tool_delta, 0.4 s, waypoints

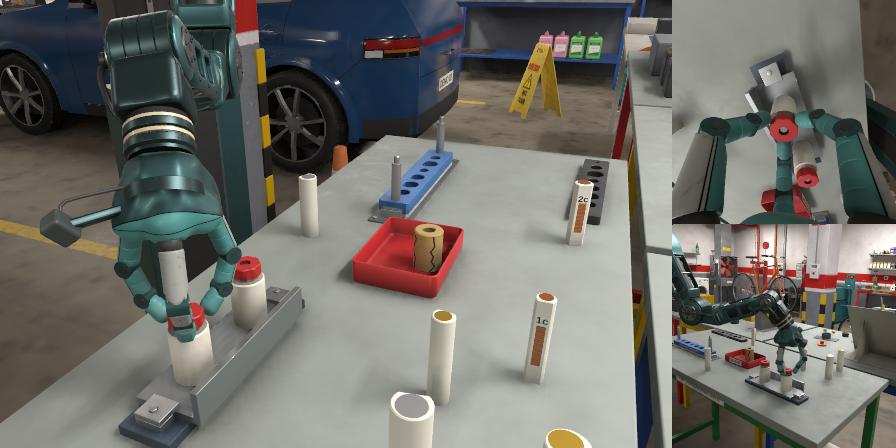R -150 299 448, 0 100 0, -24 0 97, 33, tips 0 -26 151, 21 12 151, -21 12 152. Base. Camera 1246, -1 42 91, 100 2 0

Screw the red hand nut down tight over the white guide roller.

R499505464504502496520t500493501i508505501m492505501 B500500500
